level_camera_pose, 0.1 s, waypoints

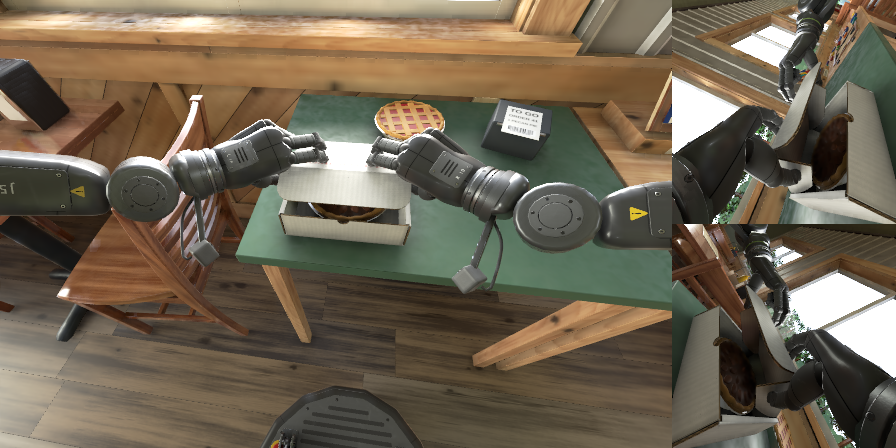R 84 302 329, -27 65 71, -76 -60 25, 57, tips 14 8 124, 24 83 125, 6 78 125, -10 41 59, -21 40 53. L -63 303 346, 44 65 62, -80 59 -6, 63, tips 14 -6 124, 23 -85 125, 6 -84 125, -10 -41 61, -21 -40 55. Base. Camera 440, -2 80 60, 100 2 0
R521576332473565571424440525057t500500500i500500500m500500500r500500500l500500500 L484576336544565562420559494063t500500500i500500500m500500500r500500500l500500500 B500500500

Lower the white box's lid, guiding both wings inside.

R524578331473561575424439522043t500503500i500497500r500500502l500500502 L482579336544560567420560498062t501498500m500499500r500500501l500500502
